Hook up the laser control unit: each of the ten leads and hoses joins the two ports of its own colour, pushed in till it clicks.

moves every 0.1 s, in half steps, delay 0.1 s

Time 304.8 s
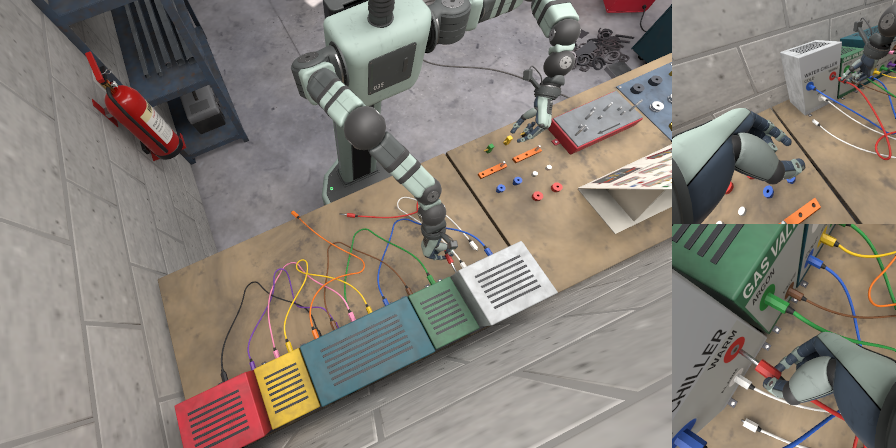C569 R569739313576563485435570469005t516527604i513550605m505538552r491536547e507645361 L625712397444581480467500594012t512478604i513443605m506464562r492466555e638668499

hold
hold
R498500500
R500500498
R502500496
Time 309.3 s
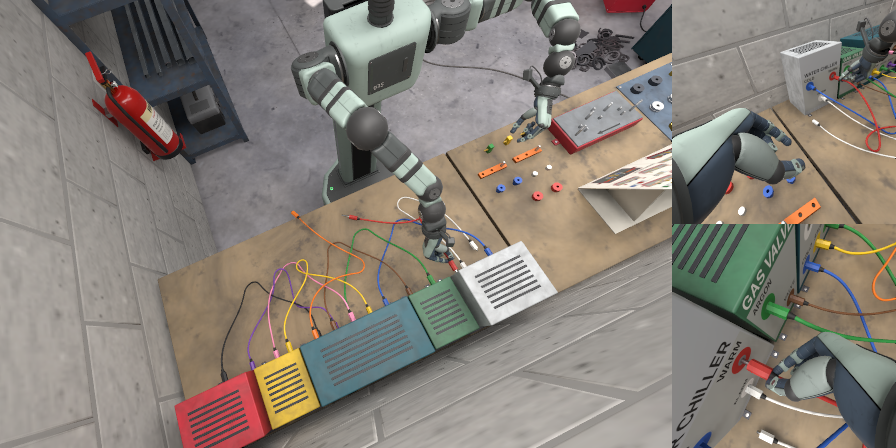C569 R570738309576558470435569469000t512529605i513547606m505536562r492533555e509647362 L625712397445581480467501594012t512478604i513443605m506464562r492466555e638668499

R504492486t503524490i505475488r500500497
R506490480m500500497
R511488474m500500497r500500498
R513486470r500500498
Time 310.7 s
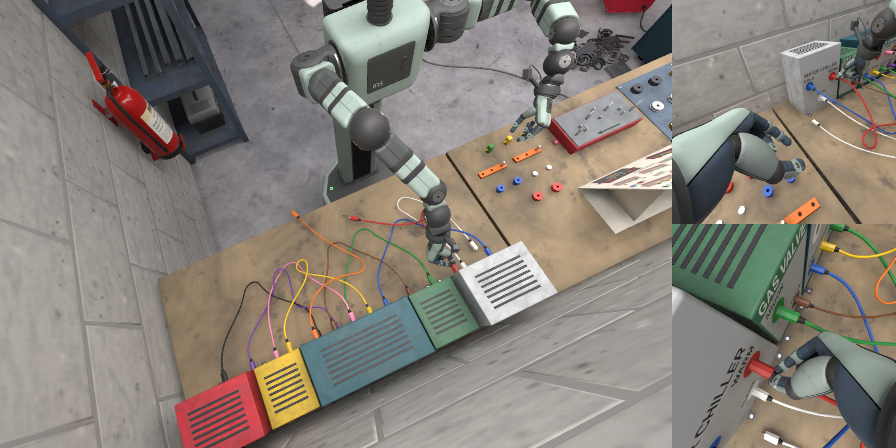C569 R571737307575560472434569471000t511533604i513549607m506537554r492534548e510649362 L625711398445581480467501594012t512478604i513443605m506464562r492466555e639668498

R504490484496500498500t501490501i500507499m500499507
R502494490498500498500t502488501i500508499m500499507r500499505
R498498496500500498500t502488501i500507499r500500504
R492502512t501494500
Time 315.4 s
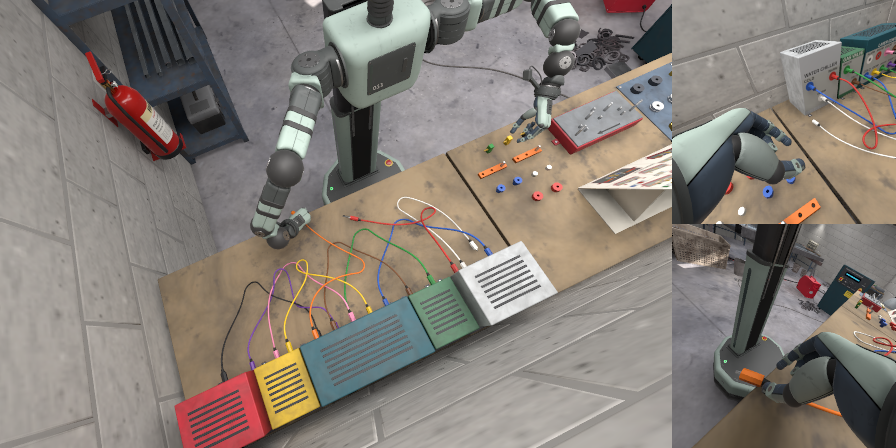C569 R449765359477591536578495562012t513522605i513557605m506536562r492534556e459667351 L625712397445581480467500594012t512478604i513443605m506464562r492466555e639668499

R490514510504490506500
R490520512504490506500
R490520510504494504500
R492518508
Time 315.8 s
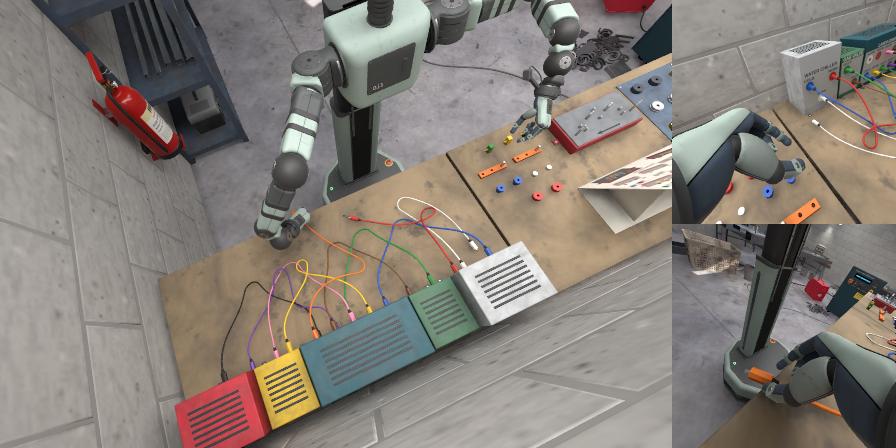C569 R447768361471588537574496567012t513522605i513557605m506536562r492534556e462672351 L625712397445581480467500594012t512478604i513443605m506464562r492466555e639668499

R494512506
R496508504
hold
R500502502t499500500
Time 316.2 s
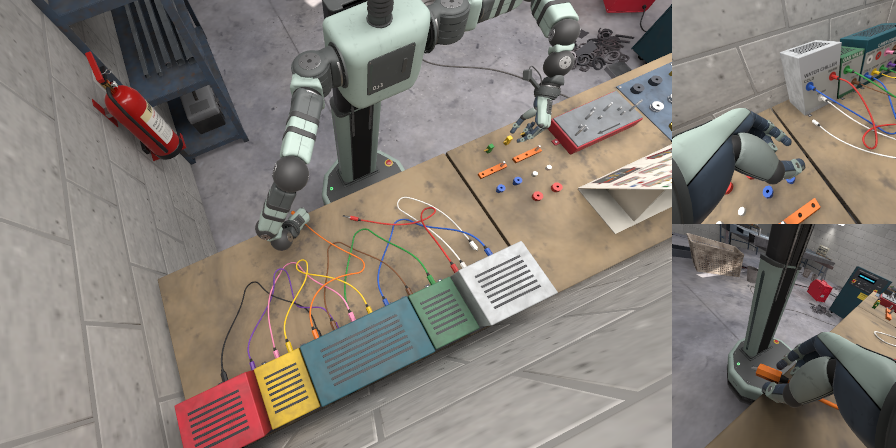C569 R446771361471588537574496567012t513522605i513557605m506536562r492534556e461674351 L625712397445581480467501594012t512478604i513443605m506464562r492466555e638668499

hold
hold
R500504502500500498500t498500500
Rt499502500i500499500
R500506504t498505500i500496500
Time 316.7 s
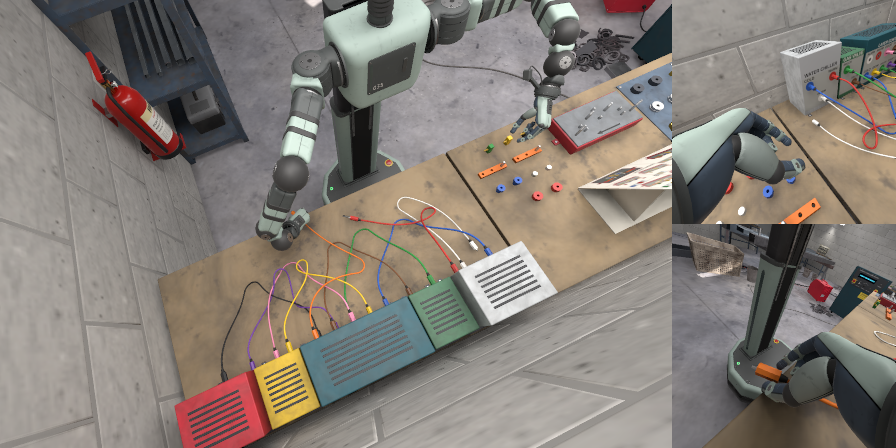C569 R446771361471588537574496567012t514522605i513557605m506536562r492534556e461674351 L625712397445581480467501594012t512478604i513443605m506464562r492466555e638668499

R500508504
R498510506t498505500i500496500
R498512506t497506499i500496500
R498504508t497507499i500496500
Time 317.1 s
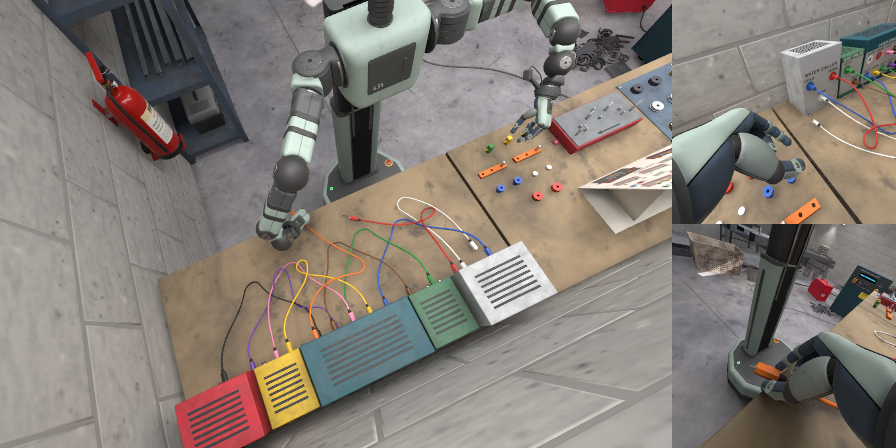C569 R446771361470588537574497568008t516523605i513553605m506536562r492534556e461674351 L625712397444581480467500594012t512478604i513443605m506464562r492466555e638668499

R498494508i500495500
R500478504t497502500i500498500
R500462502t501509497i502489496m500500499r500500499
R502464502t502516494i503483493m500500497r500500497
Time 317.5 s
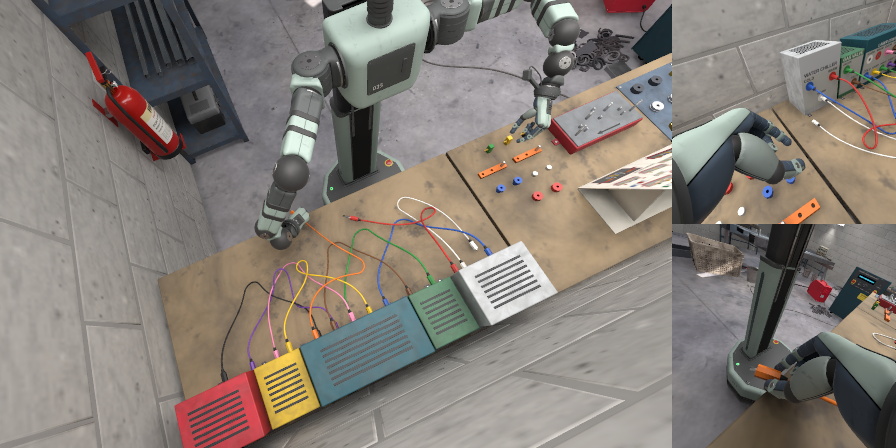C569 R446767361471588537574496567005t513526605i513551606m506536562r492534555e462670351 L625712397445581480467500594012t512478604i513443605m506464562r492466555e639668499

R502474502t502513495i502487495
R500486502t502514496i502488496m500500497
Rm500500497r500500498
Rr500500498
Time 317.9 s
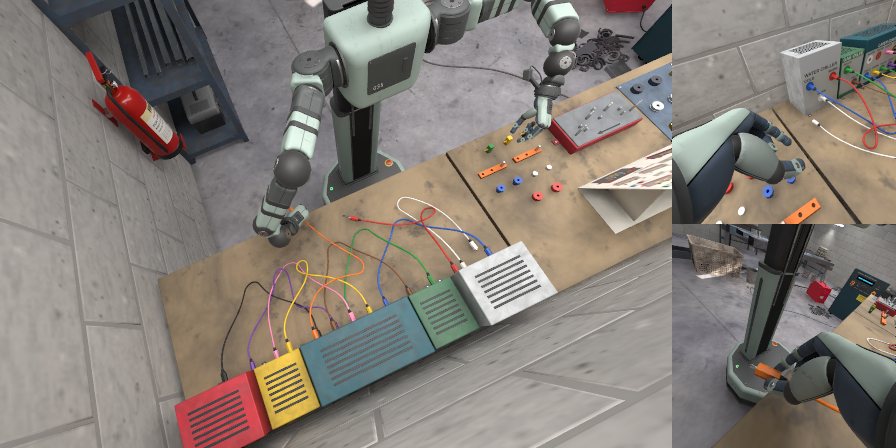C569 R446763361471588537574496567004t514527605i513550605m506536558r492534552e463667351 L625712397445581480467500594012t512478604i513443605m506464562r492466555e639668499

hold
R500498500i502487495m500500497r500500498
R500488498502506502500
R502474492502516506500
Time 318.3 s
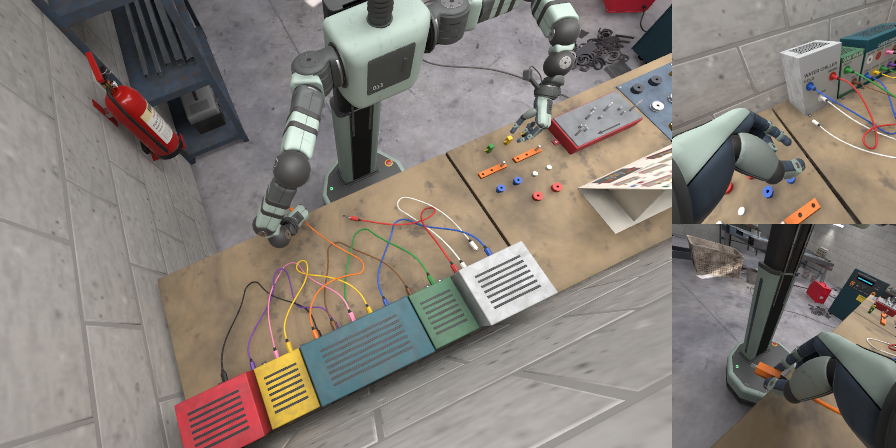C569 R446762361471588538575496566004t515527605i513550605m506536555r492534550e462666351 L625712397445581480467500594012t512478604i513443605m506464562r492466555e639668499

R504454484504530510500m500501498r500501498
R507436478506544514500
R507422472508556516500
R507416466508566518500
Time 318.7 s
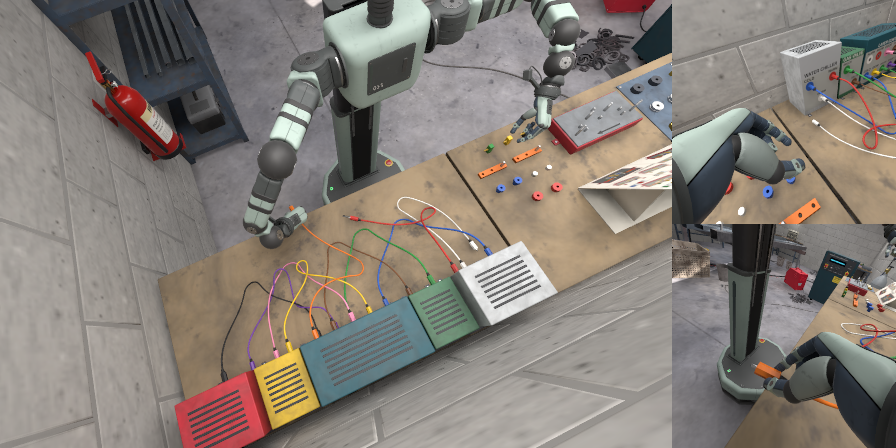C569 R448749356476584549592503540004t515527605i513550605m506537553r492535548e452655354 L625712397445581480467500594012t512478604i513443605m506464562r492466555e638668499

R507416462508570514500r500501499
R507424460506572510500
R507430458504574506500
R507434458504574504500
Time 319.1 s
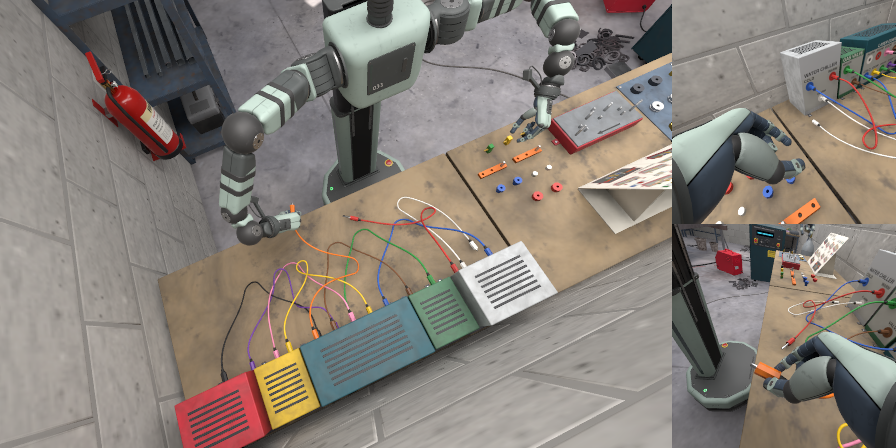C569 R450732348499580560599510487004t515527605i513550605m506537553r492536547e436643366 L625712397445581480467501594012t512478604i513443605m506464562r492466555e638668499

R505438460504574504500
R505442462502576504500
R505448464502574504500
R503456466504574504500e497452538
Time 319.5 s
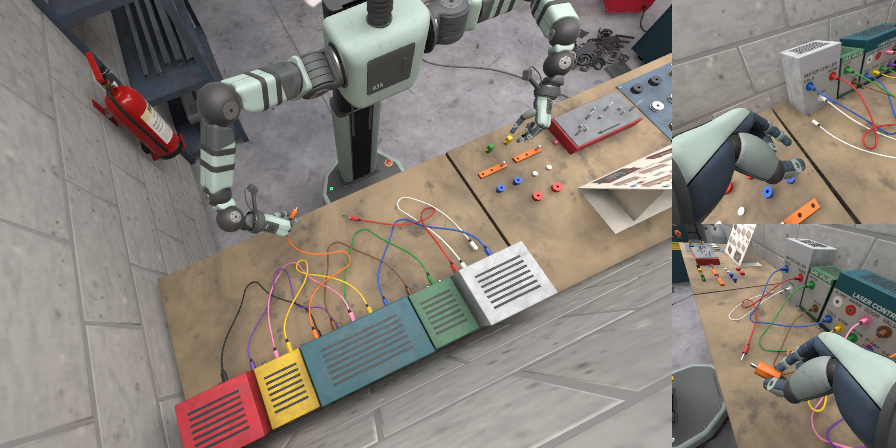C569 R452720339530580553576514437004t515527605i513550605m506537553r492536547e427633378 L625712397445581480467500594012t512478604i513443605m506464562r492466555e639668499

R501466470506574504500e522452519
R499474472506574502500e542452501
R499478474506576502500e558454491
R501478476506576502500e566454490
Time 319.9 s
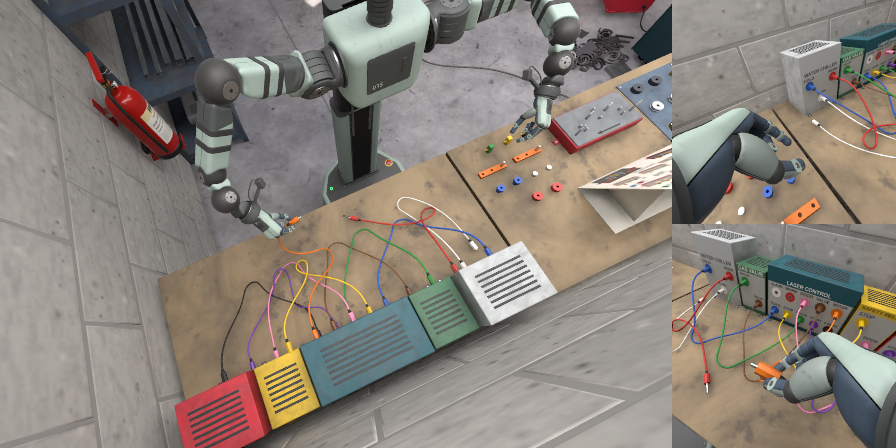C569 R453714332552579533531518407004t515527605i513550605m506537553r492536547e435623380 L625712397445581480467500594012t512478604i513443605m506464562r492466555e639668499

R501482478506576502500e566456496
R502486482504574502500e556458505
R502494486506576500500e554462509
R502498490506574500500e574472494
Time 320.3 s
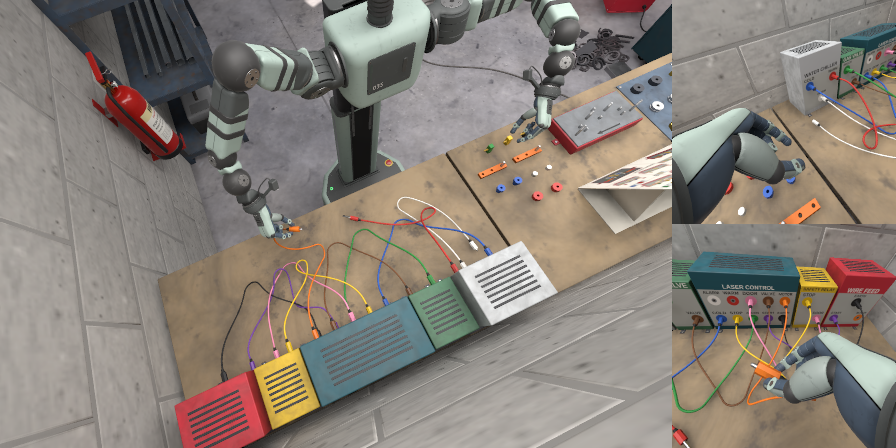C569 R454711326562578503476523406004t515527605i513550605m506537553r492536547e448614380 L625712397445581480467501594012t512478604i513443605m506464562r492466555e639668499

R502500492504566500500t502514496r500501499e580480486
R506502492504556498500e570486492
R504502496504540498500e550492495
R500500500502526500500
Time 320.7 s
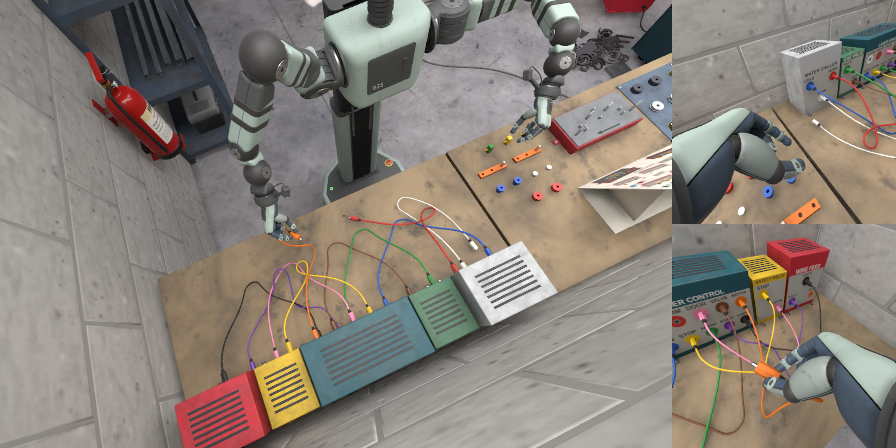C569 R455712324559578480440526424004t516527605i513550605m506537553r492536546e462610379 L625712397444581480467500594012t512478604i513443605m506464562r492466555e639668499

hold
hold
hold
hold
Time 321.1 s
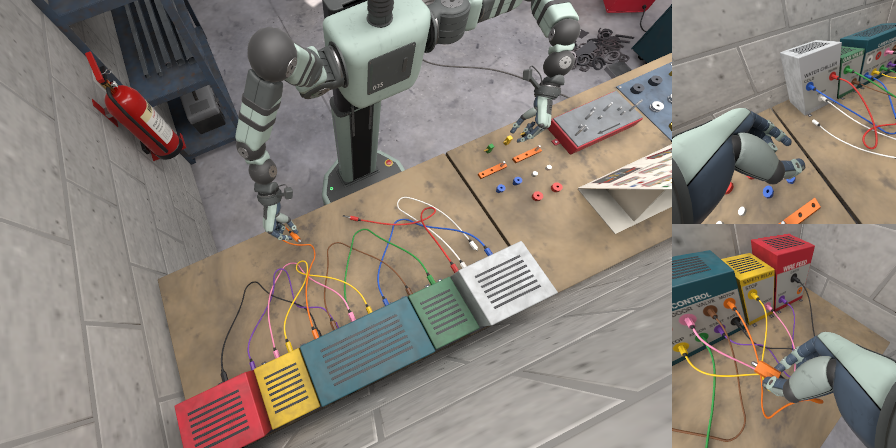C569 R455712324558578477436526428004t516527605i513550605m506537553r492537546e465610378 L625712397445581480467501594012t512478604i513443605m506464562r492466555e639668499

hold
hold
B500498500
B500491500
B501482500
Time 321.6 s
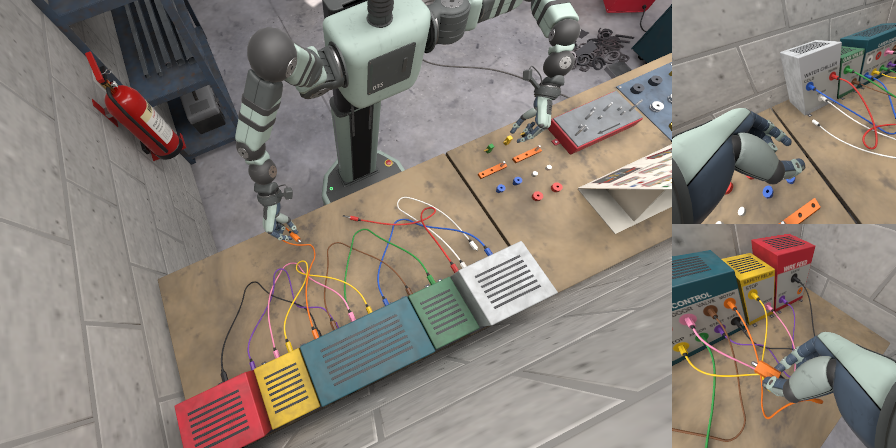C569 R454711323558578477436526428004t516527605i513550605m506537553r492537546e463610378 L624712397444581480467501594012t512478604i513443605m506464562r492466555e637668498

B501473499
R490504496500502498500 B502464499
B502456499
B502450499
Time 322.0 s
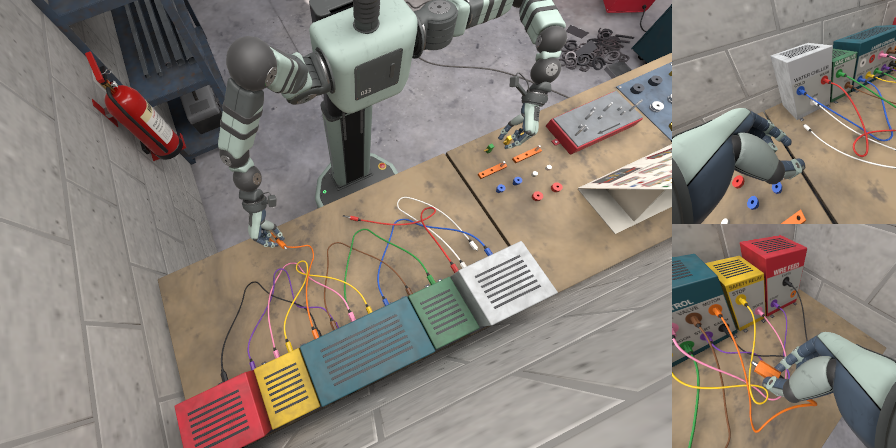C569 R440712316558578476435526428004t516527605i513550605m506537553r492537546e450610371 L610712390444581481468500595012t512478604i513443605m506464562r492466555e624668491

R498500502 B502444499
B502440499
B502436499
Rt499513496 B502434499
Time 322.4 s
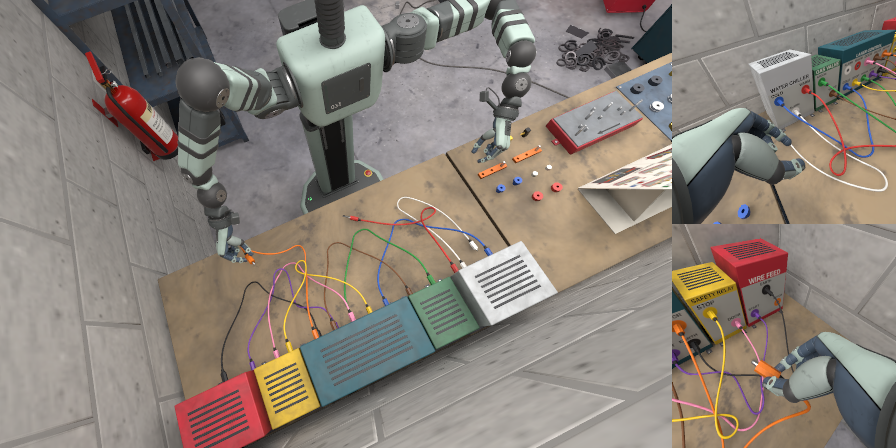C569 R417711305558578476435526429004t516527605i513550605m506537553r492537546e426610360 L587712378444581481468501595012t512478604i513443605m506464562r492466555e601668480

B503433499
B503435499
B503436499
B502441499
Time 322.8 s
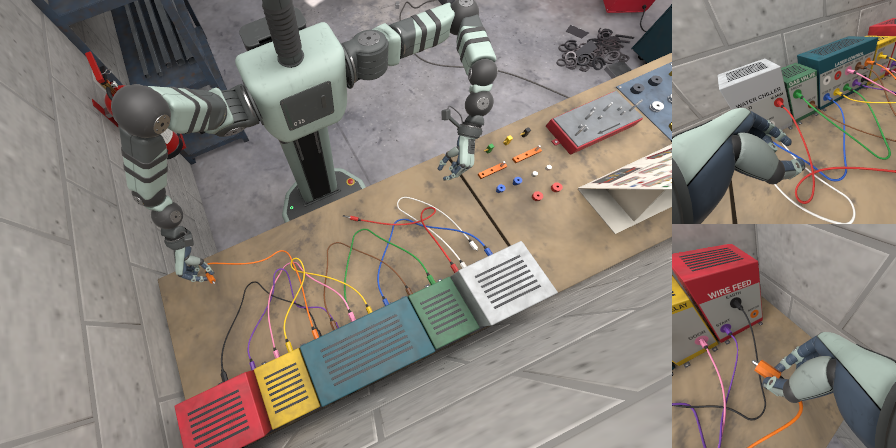C569 R390712292558578476435526429004t516527605i513550605m506537553r492537546e400610347 L560712365444581481468500595012t512478604i513443605m506464562r492466555e575668466

B502446499
B502451499
B502458499
B501466500
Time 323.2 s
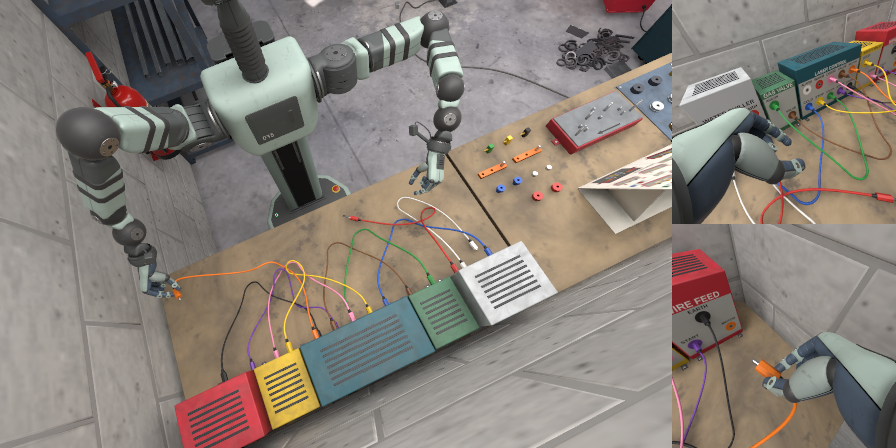C569 R370712283558578476435526429004t516527605i513550605m506537553r492537546e381610338 L541712355445581481468500595012t512478604i513443605m506464562r492466555e556668457

B501475500
B500484500
B500493500
hold
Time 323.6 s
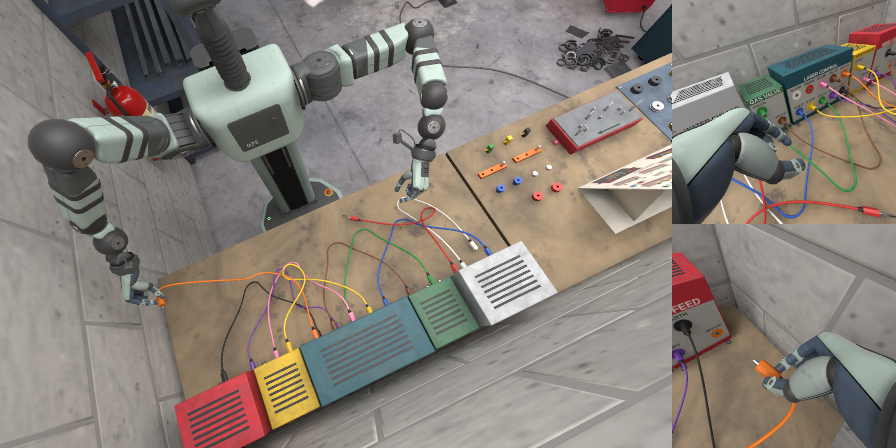C569 R363712280558578476435527429004t516527605i513550605m506537553r492537546e374610335 L533711352445581481468500595012t512478604i513443605m506464562r492466555e549668454

hold
hold
hold
hold
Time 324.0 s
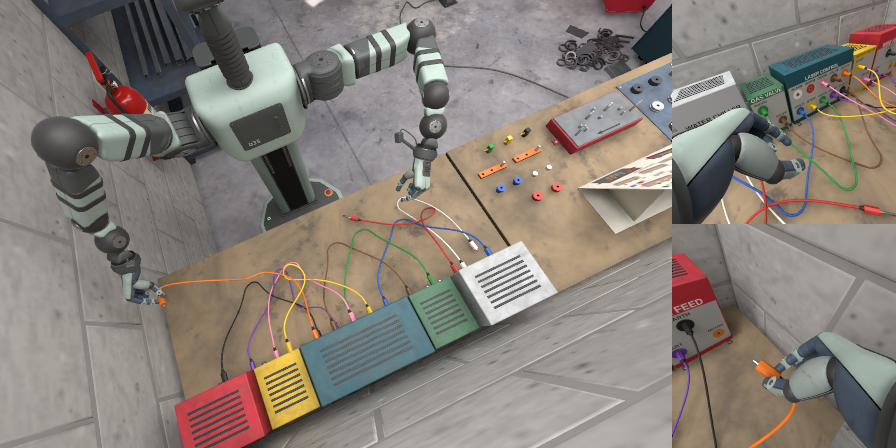C569 R364712280558578476435526429004t516527605i513550605m506537553r492537546e374610335 L535712352444581481468500595012t512478604i513443605m506464562r492466555e549668454

hold
hold
hold
hold
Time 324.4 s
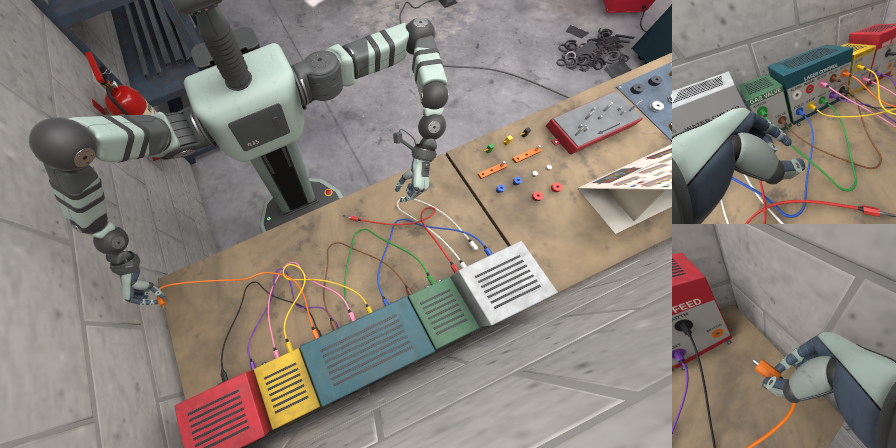C569 R364712280558578476435526429004t516527605i513550605m506537553r492537546e374610335 L534712352444581481468500595012t512478604i513443605m506464562r492466555e549668454

hold
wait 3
R498498500
R502498492504504498500
R509500478508510498500
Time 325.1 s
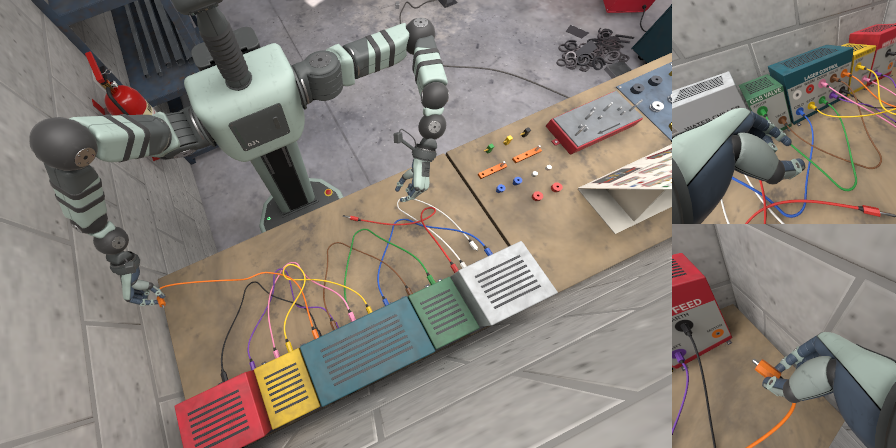C569 R364712279558578476434527430004t516527605i513550605m506537553r492537546e375610335 L534712352444581481468501595012t512478604i513443605m506464562r492466555e549668454

R519504456514520496500
R530508437520526492500
R538514419522528493500
R540524409522528493500t499516494i503484494
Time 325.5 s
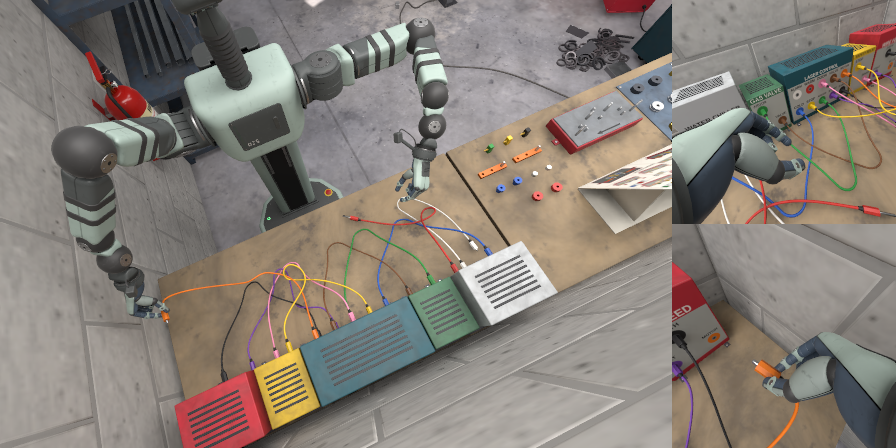C569 R370714266557579477425539447004t516527605i513550605m506537553r492537546e386614329 L534712352444581481468500595012t512478604i513443605m506464562r492466555e549668453

R540536407516524492500t499519493i503482493
R536548409510518494500t499521492i504479491
R532560419506510496500t500523490i505476489
R530568427t501526488i506474487
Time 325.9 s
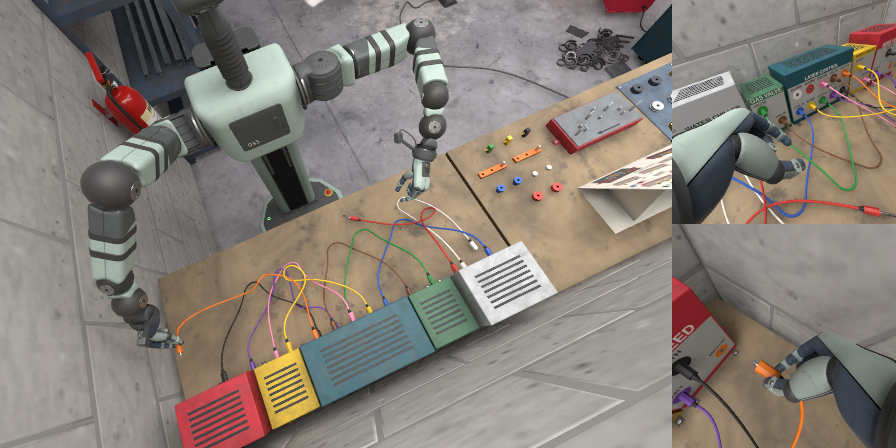C569 R380724246557579477420547462003t515528605i513550605m506537553r492537546e389628318 L534712352444581481468500595012t512478604i513443605m506464562r492466555e549668454

R526572439t501527487i506473486
R521576449
R517574460t501526488
R511570470
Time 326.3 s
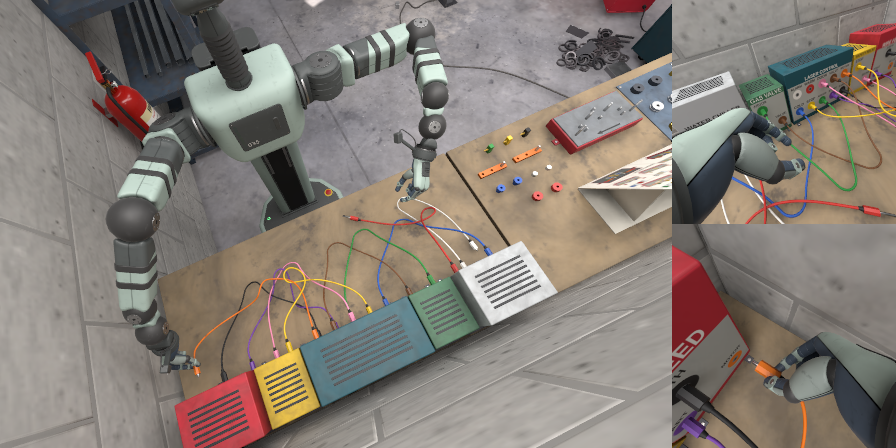C569 R385741235558579477420547462003t516528604i513550605m506537553r492537546e389646310 L534712352444581481468500595012t512478604i513443605m506464562r492466555e549668454

R509566478t500523490i505476488m500501499
R506558482t500521492i504478490
R504550488t499513496i503486495
R502540492t499512496
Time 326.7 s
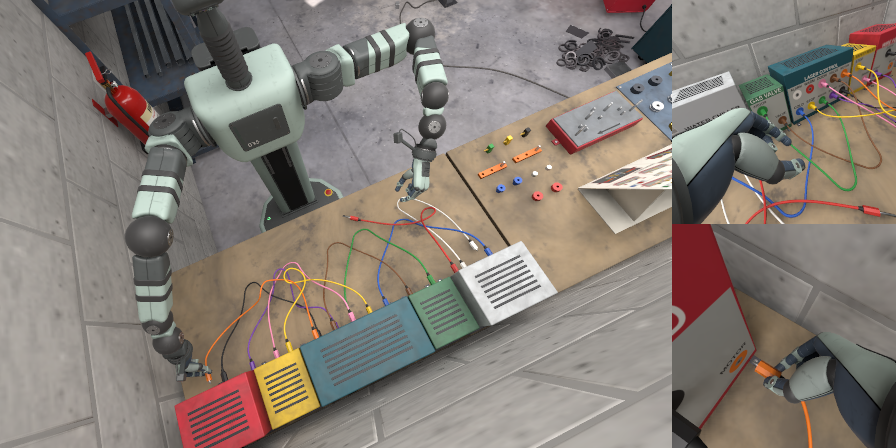C569 R387754230558578477421547462004t515527605i514550605m506538552r492537546e388660307 L534712352444581481468500595012t512478604i513443605m506464562r492466555e549668454

R500528496i502487495
R500518498
hold
hold
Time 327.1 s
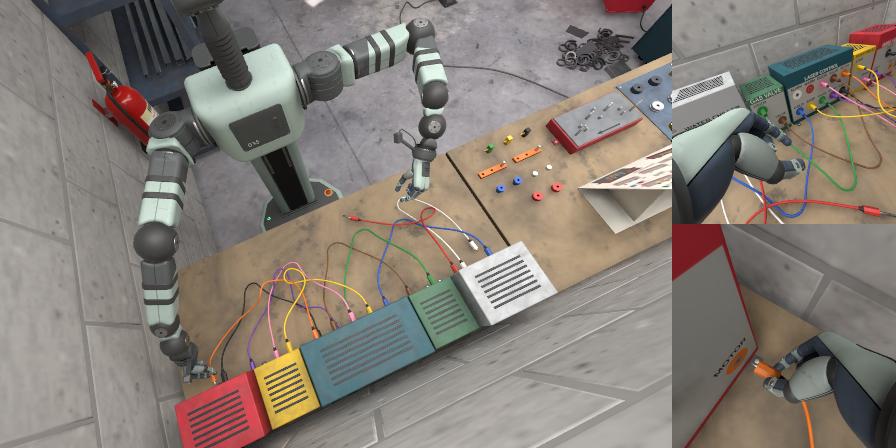C569 R388759229558578477421547462004t515527605i514550605m506538552r492537546e387665306 L534712352444581481468500595012t512478604i513443605m506464562r492466555e549668454

R498498502
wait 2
R504498500500502500500
R508496496502504500500
R510496496502504502500
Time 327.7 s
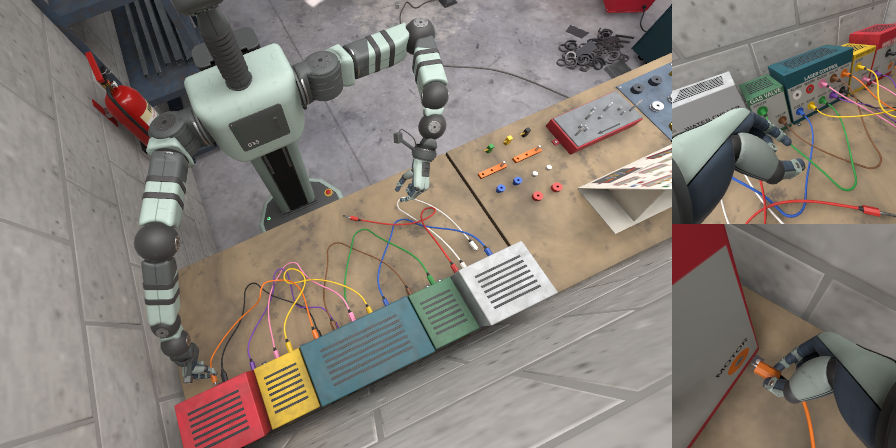C569 R389758229557579477420547463004t515527605i514550605m506538552r492537546e388665306 L534712352444581481468500595012t512478604i513443605m506464562r492466555e549668454

R510496496502502502500t501513496
R506498498502502500500
hold
hold
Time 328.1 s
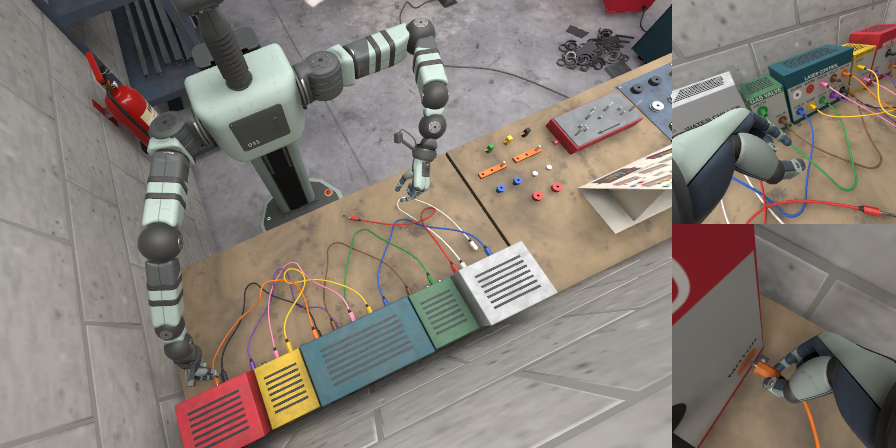C569 R390758228556579477419547465005t516527605i514550605m506538552r492537546e389666306 L534712352444581481468500595012t512478604i513443605m506464562r492466555e549668454

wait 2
R500498502
R502498500
R502498498
R502498496
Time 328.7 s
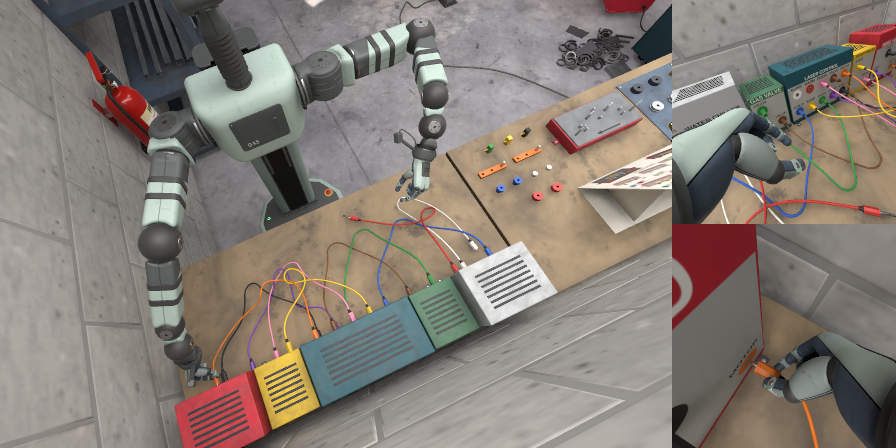C569 R390758227556579477419547465005t516527605i514550605m506538552r492537546e389666306 L534712352444581481468500595012t512478604i513443605m506464562r492466555e549668454

R502498494
R502498494
R504496496
R506494494t503516495i502484494
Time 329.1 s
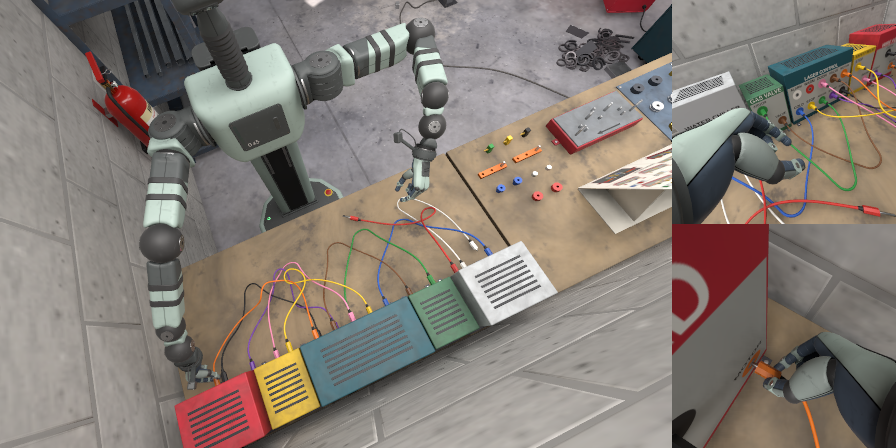C569 R391758226556579477419547465005t515527605i514550605m506538552r492537546e389668306 L534712352444581481468501595012t512478604i513443605m506464562r492466555e549668454

R508494492t503519493i502481492
R510494490t504521492i503479491
Rt504523490i502476488
Rt505525489i502473486
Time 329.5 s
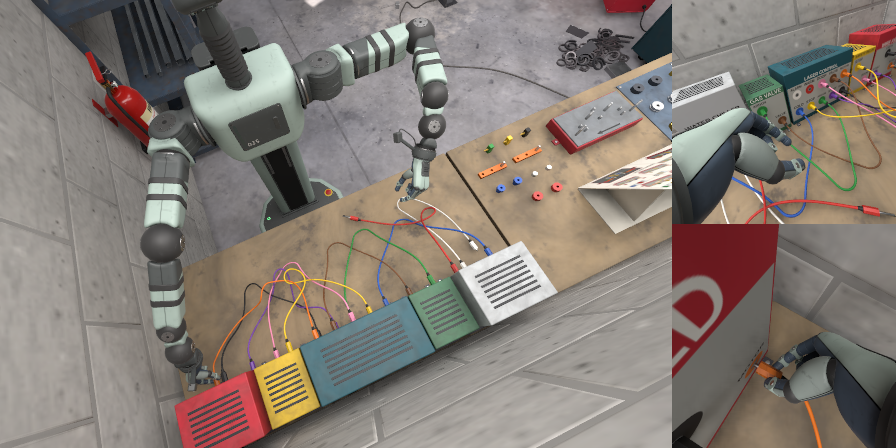C569 R392757225556579477419547466004t514528604i513550605m506538552r492537546e389669307 L534712352444581481468501595012t512478604i513443605m506464562r492466555e549668454

Rt506527488
hold
hold
R508494488t506531484i507470483
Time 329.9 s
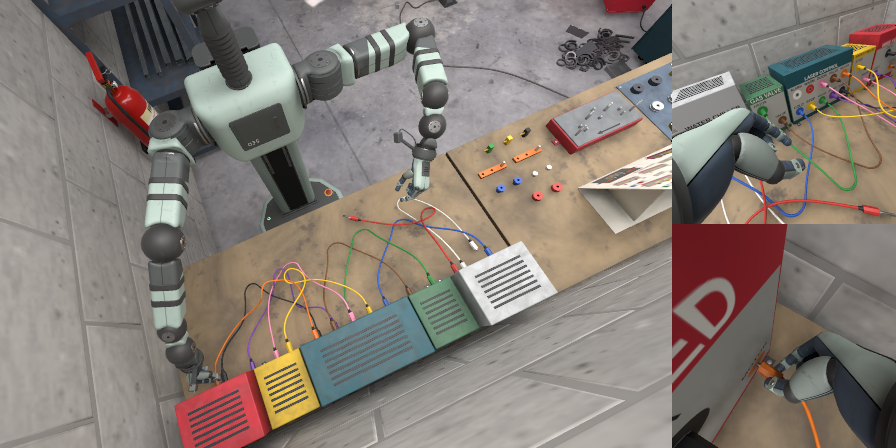C569 R392757226556580477419547465004t514528604i513550605m506538552r492537546e389669306 L534712352444581481468501595012t512478604i513443605m506464562r492466555e549668454

R512492482t507534481i508468480
R515492478i508467479
R519492476i508466479
R517494478t504534481
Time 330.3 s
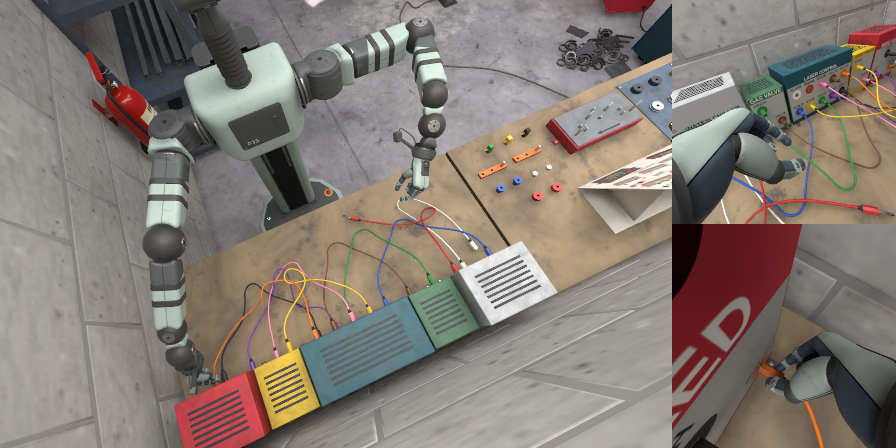C569 R393757224556580478419547466003t513529604i513551605m506538552r492537546e388672307 L534711353444581481468501595012t512478604i513443605m506464562r492466555e549668453

hold
hold
R514492488
Rt506526488i506472486 L498502500
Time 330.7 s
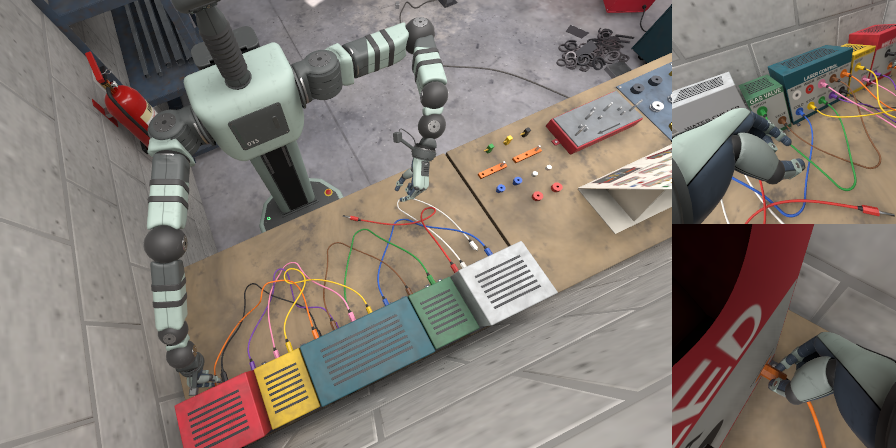C569 R393757223556579476419547465002t509530603i513551606m506538552r492537546e388673307 L534712352444581481468501595012t512478604i513443605m506464562r492466555e549668453

R512492490t502509497i502490497 L492512500
R512492492t501500500i500501500 L482526502500502500500
R508494494t501499500 L468546503500508500500
R504496500 L454566505500516500500
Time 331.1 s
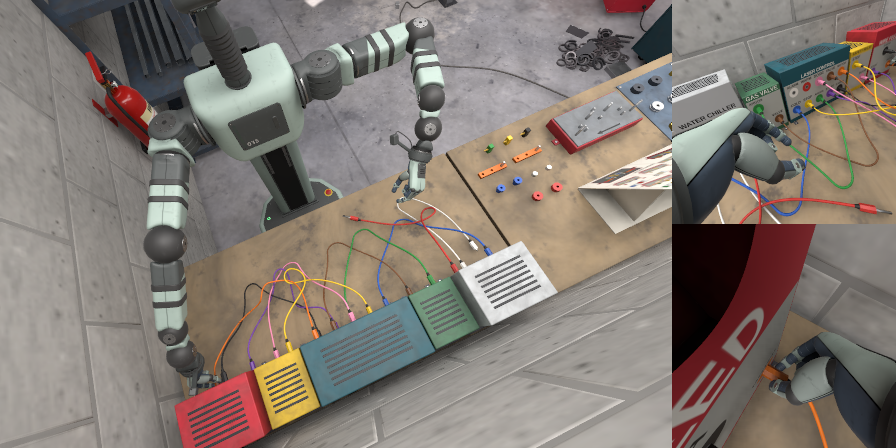C569 R393757222557578475420547464005t508528604i513554606m506538552r492537546e388672307 L530717353444581482471500596012t512478604i513443605m506464562r492466555e549669453

R500498506t501499500i500499499 L444584507498526500500
R496496510t501497500i500501499 L436598508496536500500
R492488512t502493500i500504499m500499502r500499502 L438604508496544500500
R488476514m500500504r500498505 L442604509498548500500
